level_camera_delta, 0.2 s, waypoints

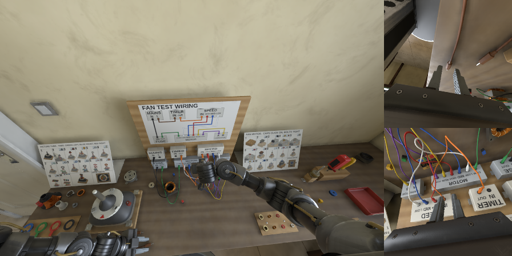R 48 649 410, -5 76 65, -100 0 -8, 19. L -225 836 85, 56 82 12, -21 0 98, 28. Base. Camera 865, 0 67 75, 100 0 0

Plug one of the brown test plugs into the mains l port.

R500500500 L500510500500500500500 B500500500
